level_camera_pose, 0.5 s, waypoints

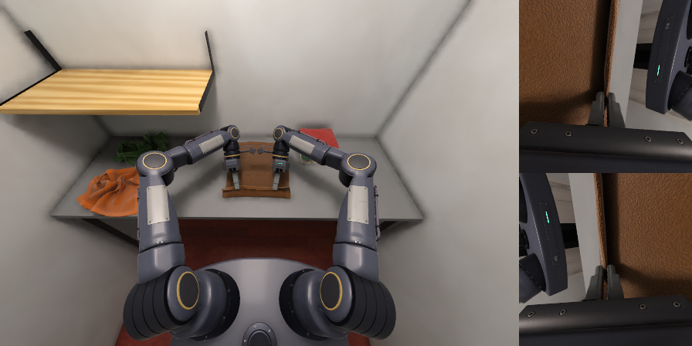R 67 631 414, -15 71 -69, 1 70 71, 6. L -97 631 417, 13 71 -69, -1 -70 -71, 4. Base. Head 0 52. Camera 1468, 0 79 61, 100 0 0
R517658353485571431501570571006 L476658354513571431499430429004 B500500500 E500500

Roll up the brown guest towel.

R517660359486573434501567574007 L476660360514573433499433426000 E501499
